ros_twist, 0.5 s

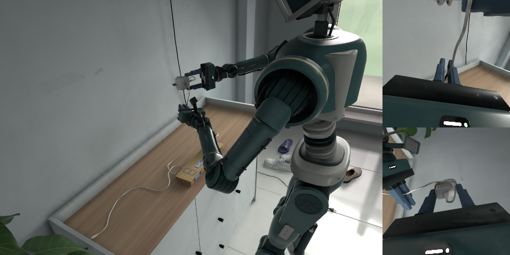R 525 -22 393, 52 85 -1, 0 1 100, 50. L 567 -14 267, 85 -53 1, -52 -83 -22, 8. Base. Camera -104 895 809, 49 -71 -50, -84 -53 -8

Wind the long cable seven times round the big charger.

right_twist: {linear: {x: 0.000, y: 0.000, z: 0.000}, angular: {x: 0.00, y: 0.00, z: 0.00}}
right_gripper: {position: 0.040}
left_twist: {linear: {x: -0.001, y: 0.005, z: -0.025}, angular: {x: -0.03, y: 0.02, z: 0.00}}
left_gripper: {position: 0.009}
cmd_vel: {linear: {x: 0.000, y: 0.000}, angular: {z: 0.000}}
